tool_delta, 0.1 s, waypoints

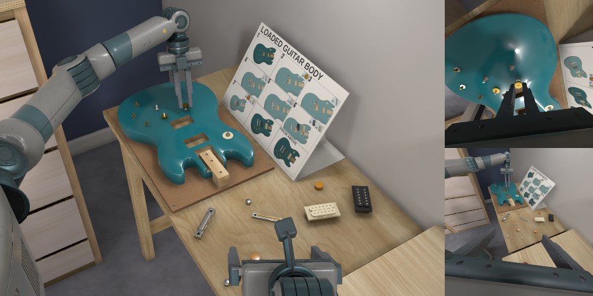R 82 732 492, -4 67 74, 100 3 3, 128. L -124 1013 1244, 8 95 -31, 97 0 23, 20. Base. Camera 1101, -1 70 72, 100 1 0

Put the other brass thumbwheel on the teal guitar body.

R500500500500500500500 L504500512500500500495
